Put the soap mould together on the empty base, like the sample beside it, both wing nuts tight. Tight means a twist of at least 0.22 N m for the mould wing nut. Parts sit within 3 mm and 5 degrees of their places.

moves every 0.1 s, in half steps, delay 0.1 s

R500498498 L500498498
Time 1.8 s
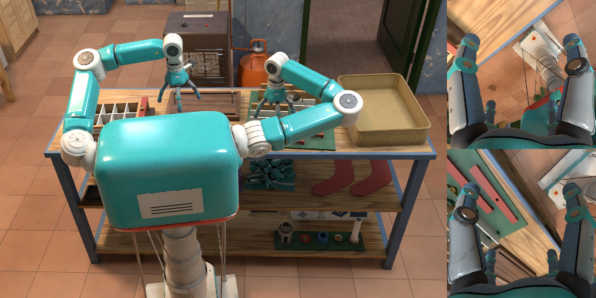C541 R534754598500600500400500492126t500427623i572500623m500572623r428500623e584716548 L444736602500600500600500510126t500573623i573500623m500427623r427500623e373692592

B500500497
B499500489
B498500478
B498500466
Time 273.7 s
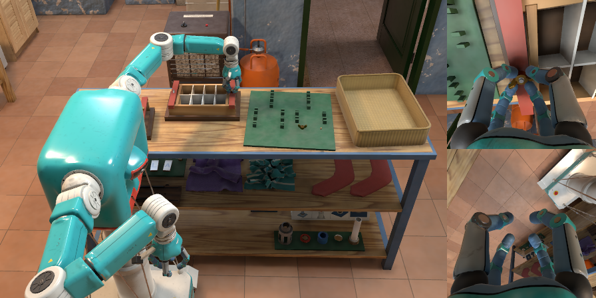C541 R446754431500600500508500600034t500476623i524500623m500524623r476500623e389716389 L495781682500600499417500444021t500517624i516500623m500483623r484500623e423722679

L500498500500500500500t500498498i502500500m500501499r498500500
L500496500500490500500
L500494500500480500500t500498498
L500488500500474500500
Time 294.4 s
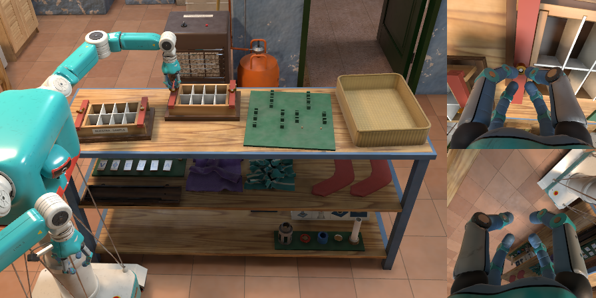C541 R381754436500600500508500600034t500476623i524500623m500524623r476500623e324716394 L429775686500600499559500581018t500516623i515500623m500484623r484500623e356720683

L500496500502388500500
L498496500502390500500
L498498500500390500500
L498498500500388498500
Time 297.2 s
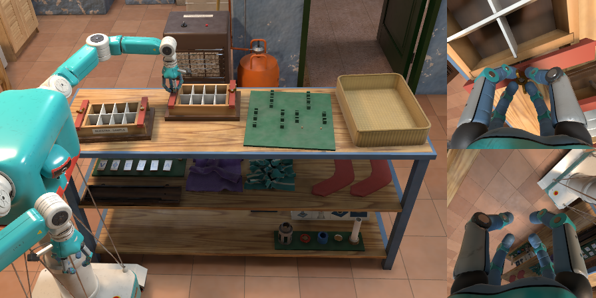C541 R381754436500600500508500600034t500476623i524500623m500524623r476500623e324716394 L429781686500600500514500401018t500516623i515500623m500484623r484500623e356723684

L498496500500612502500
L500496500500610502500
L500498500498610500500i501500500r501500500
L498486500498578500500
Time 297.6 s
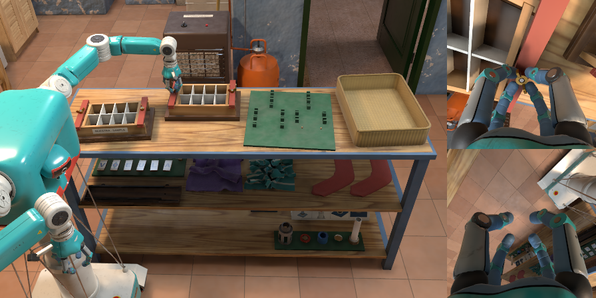C541 R381754436500600500508500600034t500476623i524500623m500524623r476500623e324716394 L429781686500600500437500423018t500516623i515500623m500484623r483500624e356723684

L498464500500518500500r502500499
L500460500500460500500
L500478500500418500500
L498494501500396500500
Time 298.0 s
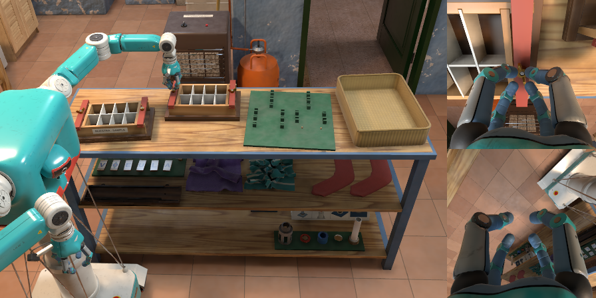C541 R381754436500600500508500600034t500476623i524500623m500524623r476500623e324716394 L429776686500600499430500429018t500516623i516500623m500484623r484500623e356722684

L498498501502390500500r500500501
L498498500502388500500
L500498498500388500500
L500498500500388500500
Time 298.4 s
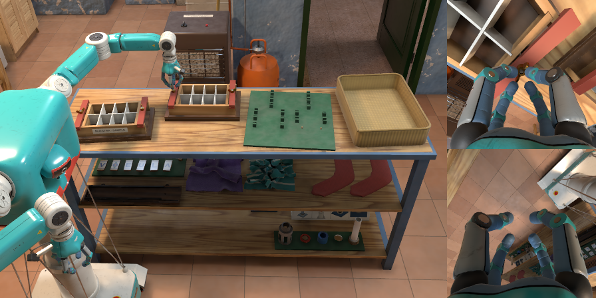C541 R381754436500600500508500600034t500476623i524500623m500524623r476500623e324716394 L429775686500600500512500401018t500516623i516500623m500484623r484500624e356721684

L498498501500390500500
L498498500500390498500r500500499
L498498500502390499500
L498498500502388500500
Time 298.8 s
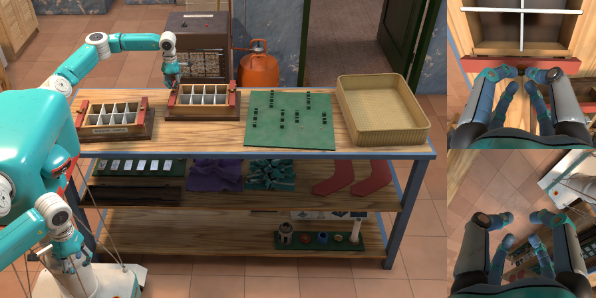C541 R381754436500600500508500600034t500476623i524500623m500524623r476500623e324716394 L429775686500600499575499434018t500516623i516500623m500484623r485500624e356721684

L500496500500388500500
L500498500500390500500e502492499
L498498500500390500500
L498496501500388500500
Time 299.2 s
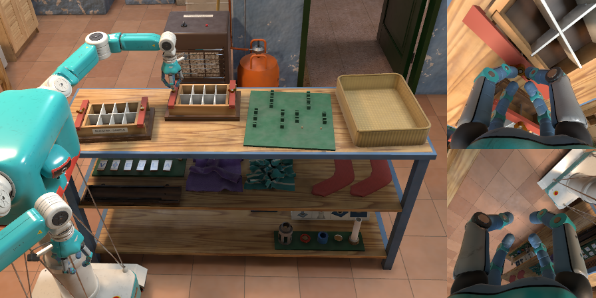C541 R381754436500600500508500600034t500476623i524500623m500524623r476500623e324716394 L429775686500600500599500511018t500516623i516500623m500484623r485500623e356720684

L498498501500388500500
L500498500502390500500
L500498500502390500500
L500498500500388498500
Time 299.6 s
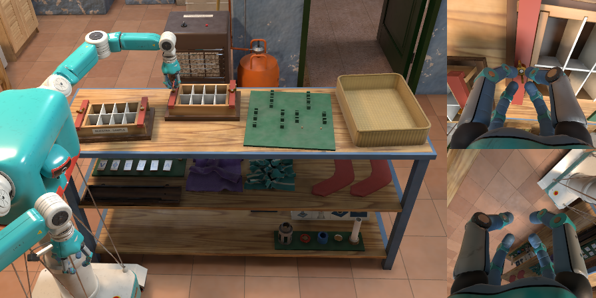C541 R381754436500600500508500600034t500476623i524500623m500524623r476500623e324716394 L429775686500600500559500581018t500516623i516500623m500484623r485500623e356720683

L498496500500388498500
L498496500500388500500
L500498500500390500500
L500498500500390500500
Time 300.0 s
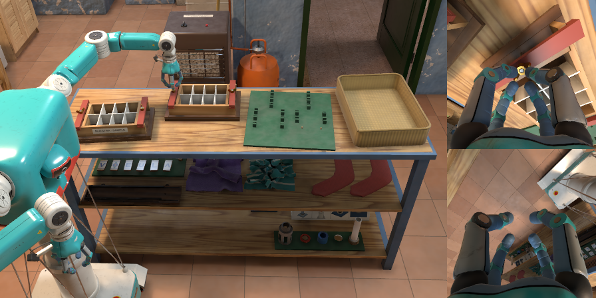C541 R381754436500600500508500600034t500476623i524500623m500524623r476500623e324716394 L429775686500600500480500598018t500516623i516500623m500484623r485500623e356719684

L498498500500390500500
L498498501500412500500
L498498501500458500500
L500498500500488500500
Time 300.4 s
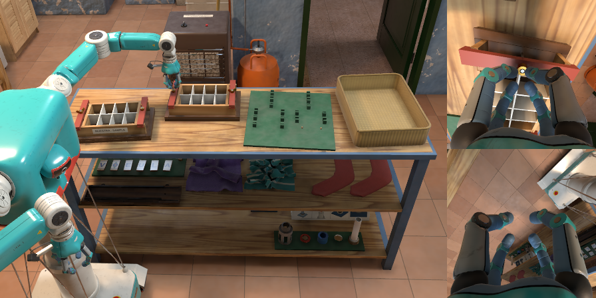C541 R381754436500600500508500600034t500476623i524500623m500524623r476500623e323716394 L429775686500600500416501554018t500516623i516500623m500484623r485500623e356719684

hold
hold
L498518500500518500500
L498536500500540500500
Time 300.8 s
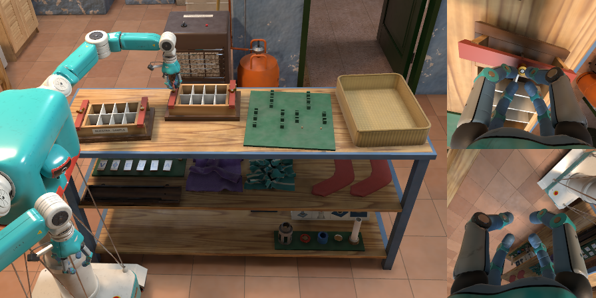C541 R381754436500600500508500600034t500476623i524500623m500524623r476500623e323716394 L429775686500600500415500553018t500516623i516500623m500484623r485500623e356719683

L498528500500570500500
L500508500500594500500
L500498500500608500500
L500498500500610500500
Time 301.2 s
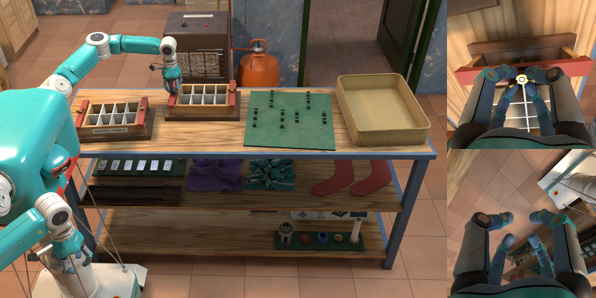C541 R380754436500600500508500600034t500476623i524500623m500524623r476500623e323716394 L429781686500600500458500591019t500516623i516500623m500484623r485500623e356722684

L500500500498612500500
L500498500498612500500
L500498500500612500500
L500498500500612500500
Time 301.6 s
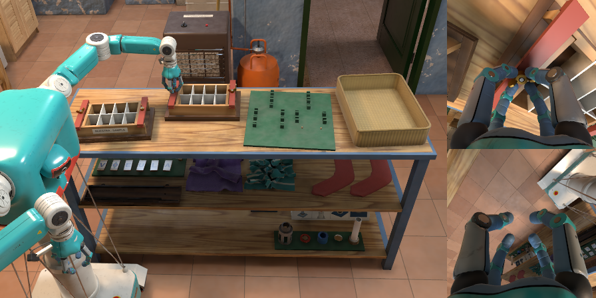C541 R381754436500600500508500600034t500476623i524500623m500524623r476500623e323716394 L428781686500600499530501596018t500516623i516500623m500484623r485500623e356722684

L500498498500610500500
L500498498500610500500
L500498500500612500500
L500498500500612500500
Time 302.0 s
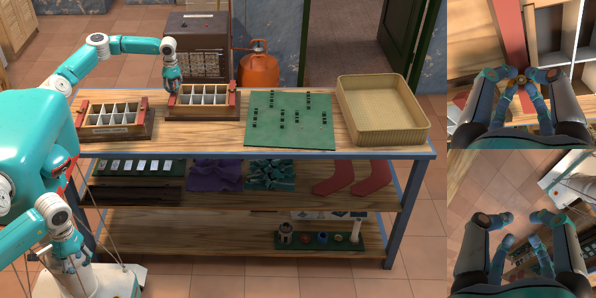C541 R381754436500600500508500600034t500476623i524500623m500524623r476500623e323716394 L429781686500600500594500533018t500516623i516500623m500484623r485500623e356722684

L500498500500612500500
L498498500500612502500
L498498500498610501500
L500498500498610500500
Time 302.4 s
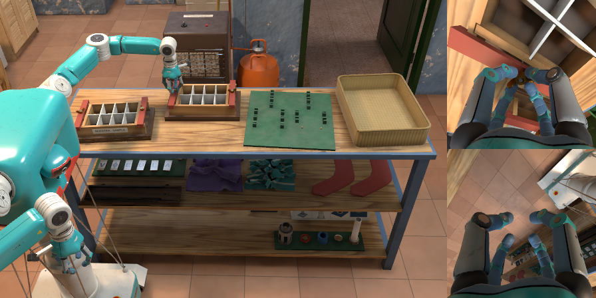C541 R381754436500600500508500600034t500476623i524500623m500524623r476500623e323716394 L429781686500600500592500462019t500516623i516500623m500483623r485500623e356723684

L500498500500612500500m500502499
L500498500500612500500
L500498500498612500500
L500498500498612500500
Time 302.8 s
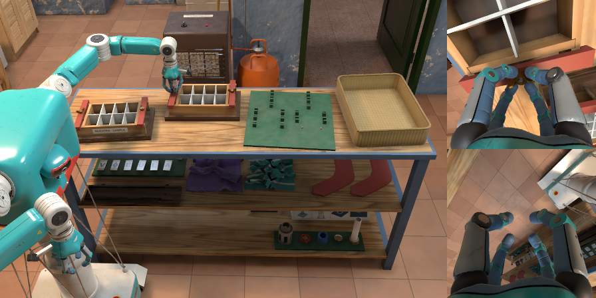C541 R381754436500600500508500600034t500476623i524500623m500524623r476500623e323716394 L429781686500600500534500406019t500516623i516500623m500483623r485500623e356723684

L500498500500610500500
L500498500500610500500
L500498500498612500500m500502500
L500494500498602500500
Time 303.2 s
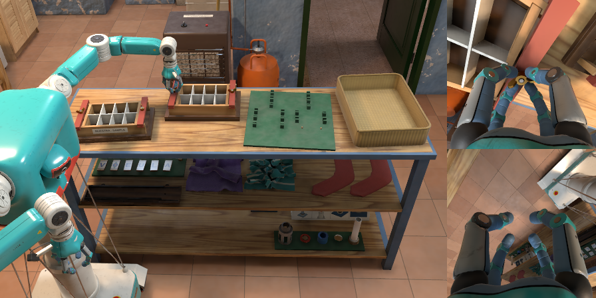C541 R381754436500600500508500600034t500476623i524500623m500524623r476500623e323716394 L429781686500600500454500411019t500516623i516500623m500484623r485500623e356723684

L500476498500550500500
L500460498500488500500
L498466500500436500500m500502499
L498486501502404500500
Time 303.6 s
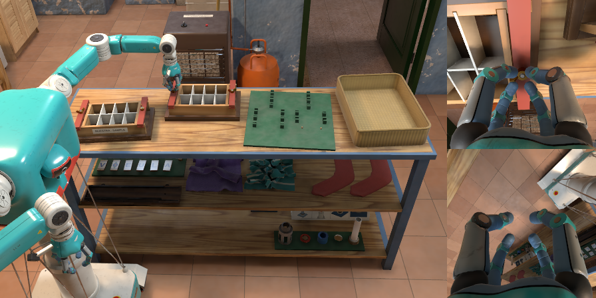C541 R381754436500600500508500600034t500476623i524500623m500524623r476500623e323716394 L429777686500600499425500434018t500516623i516500623m500484624r485500623e356722684

L498498501502392500500m500499500
L498500500500390500500
L498498500500388500500
L498498500500388500500
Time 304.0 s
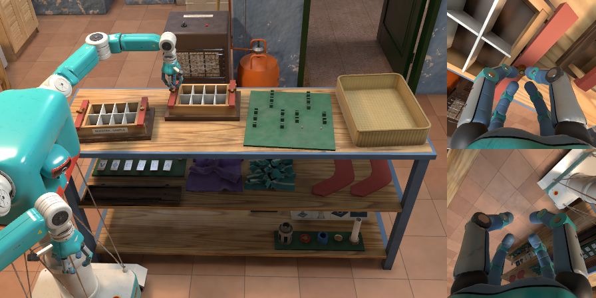C541 R381754436500600500508500600034t500476623i524500623m500524623r476500623e323716394 L429776686500600500491500400018t500516623i516500623m500485623r485500623e356721684

L500498500500388500500
L500496500502390500500
L500496500502390500500e500488498
L498498500500390498500
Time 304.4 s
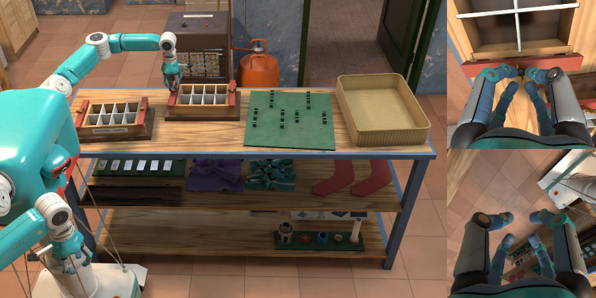C541 R381754436500600500508500600034t500476623i524500623m500524623r476500623e323716394 L429775686500600499568500427018t500516623i516500623m500484623r485500623e356721684

L498498501500388498500
L498498501500388500500
L500498500500388500500
L500498500502390500500
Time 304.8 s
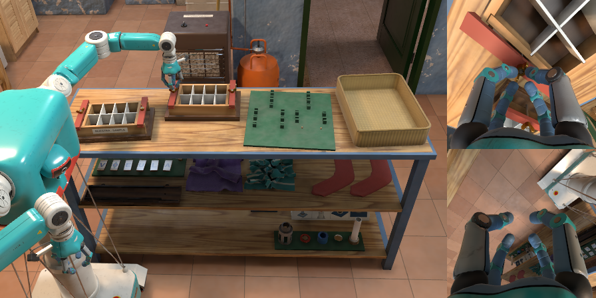C541 R381754436500600500508500600034t500476623i524500623m500524623r476500623e324716394 L429775686500600499599500511018t500516623i516500623m500484623r485500623e356720684

L498496500502390500500
L498496500500388500500
L498498500500388500500
L500498500500390500500
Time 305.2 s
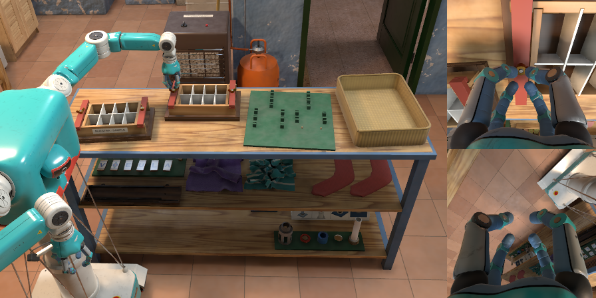C541 R381754436500600500508500600034t500476623i524500623m500524623r476500623e324716394 L429775686500600500567500574018t500516623i516500623m500484623r485500623e356719683

L500498500500390500500
L498498500500388500500
L498498501502388500500
L500496502502390500500
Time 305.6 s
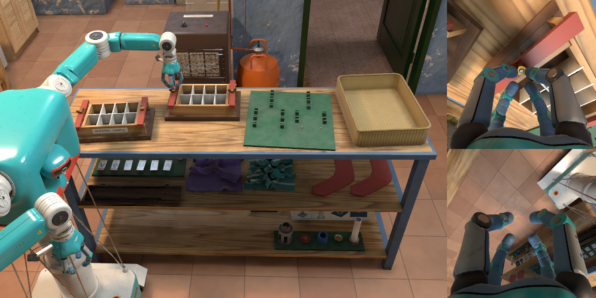C541 R381754436500600500508500600034t500476623i524500623m500524623r476500623e324716394 L429776686500600499490501600018t500516623i516500623m500484623r485500623e356719683

L500496500500390498500
L498500500500398498500
L498520500500450500500
L500536500500512500500
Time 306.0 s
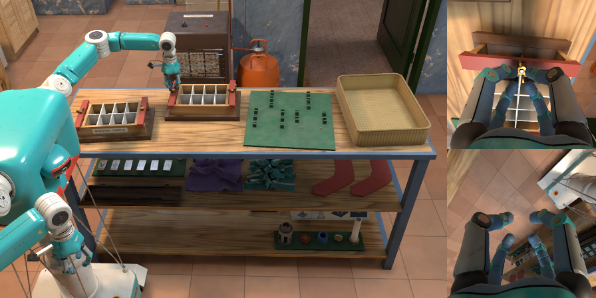C541 R381754436500600500508500600034t500476623i524500623m500524623r476500623e324716394 L429776686500600500419500558018t500516623i516500623m500484623r485500623e356720684

L500528500500564500500
L498508500500596500500
L498498500500610500500
L499498498500612502500
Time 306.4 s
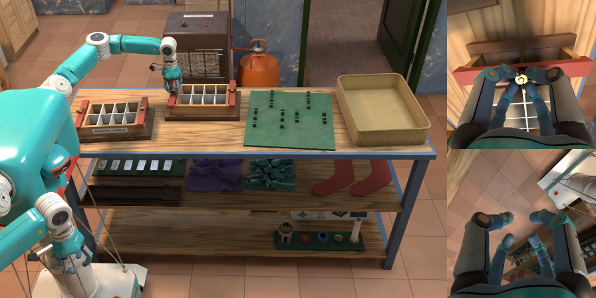C541 R381754436500600500508500600034t500476623i524500623m500524623r476500623e324716394 L429781686500600500458500591018t500516623i516500623m500484623r484500623e356721684

L500498498500612502500
L500498500498610500500i499500500
L498498500498610500500
L498498500500612500500r500500501
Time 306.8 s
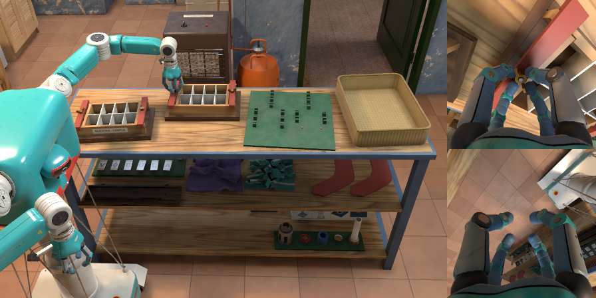C541 R381754436500600500508500600034t500476623i524500623m500524623r476500623e324716394 L429781686500600500530500596018t500516623i517500623m500484623r484500623e356722684

L500498500500612500500
L500498500500612500500
L500498500500612500500
L500498500498612500500i498500499
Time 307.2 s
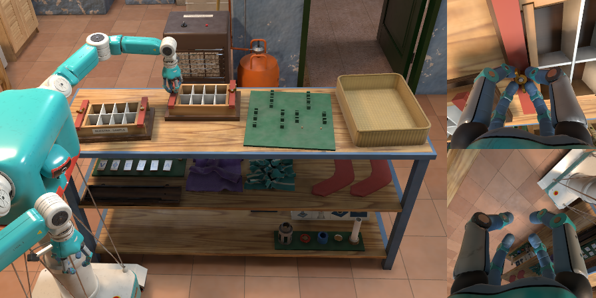C541 R381754436500600500508500600034t500476623i524500623m500524623r476500623e324716394 L429781686500600500590500543018t500516623i516500624m500484623r484500624e356722684

L500498500498610500500
L500498500500610500500r500500499
L500498500500612500500
L500498500500612500500
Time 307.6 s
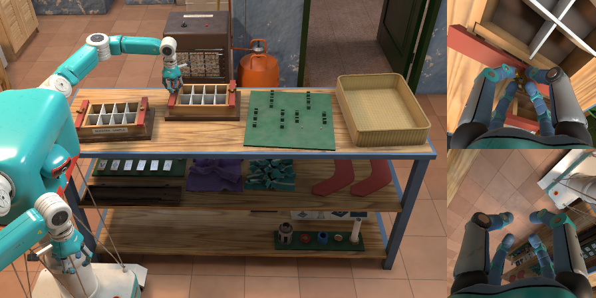C541 R381754436500600500508500600034t500476623i524500623m500524623r476500623e324716394 L428781686500600500593500462018t500516623i516500623m500484623r484500624e356723684

L500498500498612500500
L500498498498612500500
L500496498500612500500r501500500
L500496498500612500500
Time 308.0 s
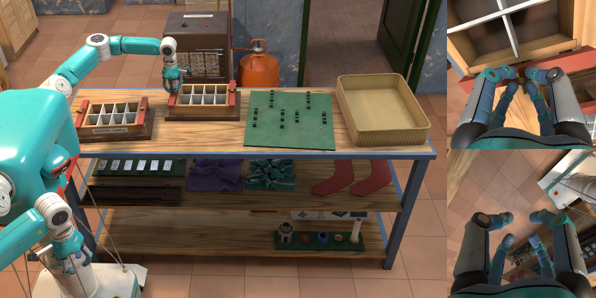C541 R381754436500600500508500600034t500476623i524500623m500524623r476500623e324716394 L429781686500600499534499406018t500516623i515500623m500484623r484500623e356723684

L498498500500612500500
L498498500500612500500
L498498500500610500500
L500498500500602502500i500500501r502500500
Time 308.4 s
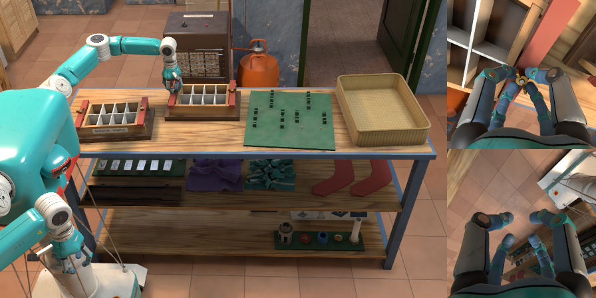C541 R381754436500600500508500600034t500476623i524500623m500524623r476500623e324716394 L429781686500600500445500417018t500516623i515500623m500484623r483500623e356723684

L500498500500566502500
Li501500500r502500499
hold
Lr503500499
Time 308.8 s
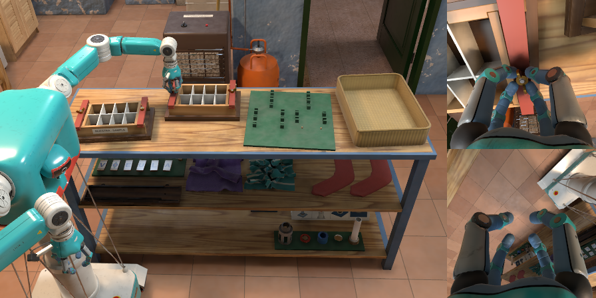C541 R381754436500600500508500600034t500476623i524500623m500524623r476500623e324716394 L429781686500600500417500444018t500516623i515500623m500484623r484500624e356724684

L500494500500498498500
L500476500500484498500
L500458500500464500500r503500499
L498466500500432500500
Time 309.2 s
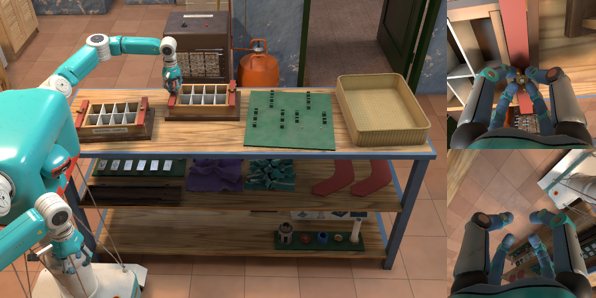C541 R381754436500600500508500600034t500476623i524500623m500524623r476500623e324716394 L429778686500600500422500437018t500516623i516500623m500484623r484500624e356722684

L498488500500404500500r500500499
L498498501500392500500r499500500
L500498502500390500500
L498496500500390500500r499500501
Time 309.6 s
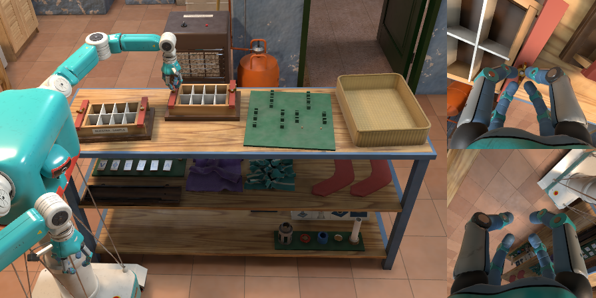C541 R381754436500600500508500600034t500476623i524500623m500524623r476500623e324716394 L429776686500600500471500404018t500516623i516500623m500484623r486500623e356721684

L498498500500388500500
L498498500502388500500r499500500
L500498500502390500500
L500498500500390498500
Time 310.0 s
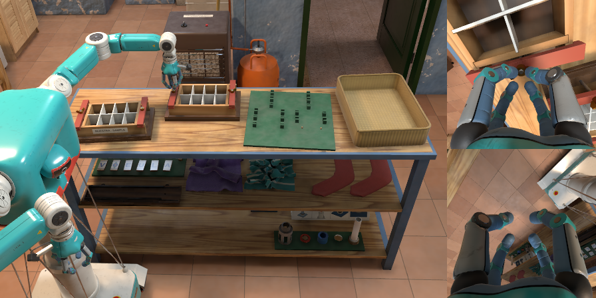C541 R381754436500600500508500600034t500476623i524500623m500524623r476500623e324716394 L429776686500600500552500414018t500516623i516500623m500484623r485500623e356721684

L498498500500388498500e500488500
L498498501500388500500
L500496500500390500500
L498498500502390500500
